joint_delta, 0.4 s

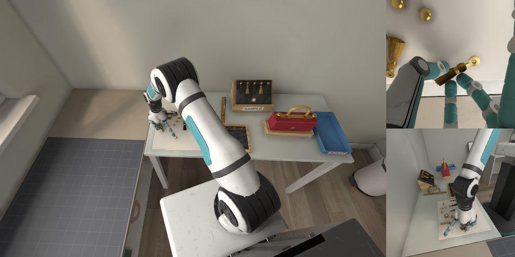R joints -13 62 81 1 37 -89, 654 136 37, 0 0 -100, -20 98 0, 17, tips 0 -16 147, 104 -34 137, 9 14 147, -10 14 147, -105 -34 136. Torso joints 750. Camera 11 164 924, 52 -19 -83, -34 -94 0

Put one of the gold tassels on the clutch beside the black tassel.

R537439590498470764485t500504499i498500501m499498499r501497499l502501501
